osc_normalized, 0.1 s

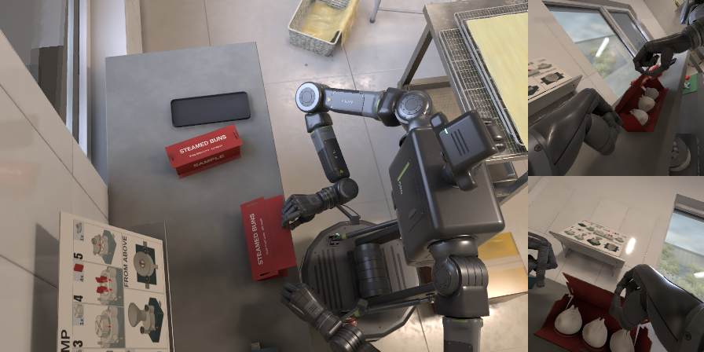R 389 2 110, 77 44 -46, 50 4 87, 0, tips 18 41 106, 19 55 107, 6 45 63, -10 43 56, -22 42 51. L 387 165 81, 43 -50 -75, -49 57 -66, 0, tips 21 -44 81, 18 -46 124, 6 -43 74, -10 -40 67, -22 -39 60. Base. Camera 519 437 1443, -6 -41 -91, -100 9 3

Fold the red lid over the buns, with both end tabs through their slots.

[-0.002, 0.001, -0.003, 0.000, 0.000, 0.000, 1.00, 0.000, 0.000, 0.000, 0.000, 0.000, 0.000, 0.000, 0.000, 0.000, 0.000, 0.000, 0.000, 0.000, 0.000, 0.000, 0.025, 0.011, 0.032, -0.003, 0.000, -0.021, 1.00, 0.000, 0.000, 0.000, 0.000, 0.000, 0.000, 0.000, 0.000, 0.000, 0.000, 0.000, 0.000, 0.000, 0.000, 0.000, 0.000, 0.000, 0.000]
